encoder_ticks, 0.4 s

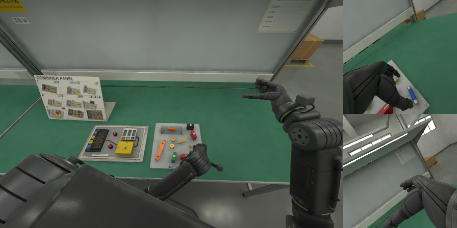R joints 22 24 -10 130 32 -60 85, 539 -110 1282, 42 87 -25, 91 -41 9, 81, tips 13 -10 103, 18 89 104, 3 90 105, -11 90 102, -24 88 86. L joints -5 -4 -40 110 -27 -75 51, 398 -38 934, 5 -19 -98, -98 -17 -1, 41, tips 12 -3 105, 13 -76 106, 5 -37 63, -8 -34 56, -18 -33 50. Torso joints 883. Base. Camera 124 26 1549, 59 24 -77, 37 -93 0
2303,2323,1932,3525,2409,1364,3010,81,13,-10,103,18,89,104,3,90,105,-11,90,102,-24,88,86,1996,2002,1591,3297,1735,1190,2626,41,12,-3,105,13,-76,106,5,-37,63,-8,-34,56,-18,-33,50,883,0,0,2048

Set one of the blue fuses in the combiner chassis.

2302,2323,1932,3525,2409,1365,3010,81,13,-10,103,18,89,104,3,90,105,-11,90,102,-24,88,86,2012,2037,1570,3194,1744,1273,2703,41,12,-3,105,12,-75,106,5,-37,63,-8,-34,56,-17,-33,50,884,0,0,2048
